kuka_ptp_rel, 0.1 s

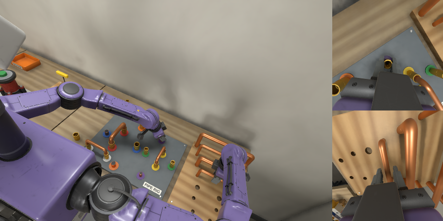R joints 84 90 81 94 -64 -90 -58, 422 -544 939, 0 0 -100, 100 -3 0, 31. L joints 82 -17 72 54 -86 -59 50, 527 -224 909, 31 -31 -90, -71 -71 -1, 21. Torso joints 824. Base. Camera -39 -369 1741, 66 18 -73, 40 -91 14

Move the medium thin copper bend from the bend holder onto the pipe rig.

R: PTP_REL {A1 -0.04, A2 -0.11, A3 -0.13, A4 -0.12, A5 -0.06, A6 0.20, A7 -0.09}
L: PTP_REL {A1 -0.02, A2 0.00, A3 -0.07, A4 -0.04, A5 0.03, A6 0.07, A7 -0.05}
L: GRIP(0.3)
